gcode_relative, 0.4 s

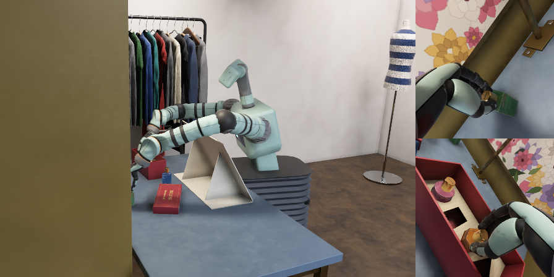R 599 2 74, 1 3 -100, 79 61 2, 23, tips 13 20 105, 18 58 105, 3 55 105. L 683 412 72, 0 0 -100, -100 -8 0, 11, tips 12 -27 104, 18 -52 105, 3 -50 103. Base. Camera 670 1953 707, -18 -95 -27, -98 18 3

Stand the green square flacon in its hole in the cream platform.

T1 G91 G1 X0.1 Y-0.2 Z6.2 A0.0 B0.0 C0.0 S25.0
T1 M100 (middle) 0.0 2.8 -0.4
T2 G91 G1 X0.4 Y0.1 Z5.8 A0.0 B0.0 C0.0 S0.0
